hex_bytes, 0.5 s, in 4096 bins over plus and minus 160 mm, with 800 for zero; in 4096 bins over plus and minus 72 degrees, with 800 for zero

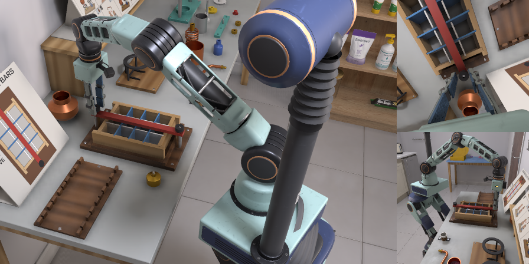R -277 937 1158, 0 100 1, -41 1 -91, 35. Base. Camera 1807, 4 67 74, 100 -6 0

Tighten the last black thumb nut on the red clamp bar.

80A8048067FA8024D6BF9800800800
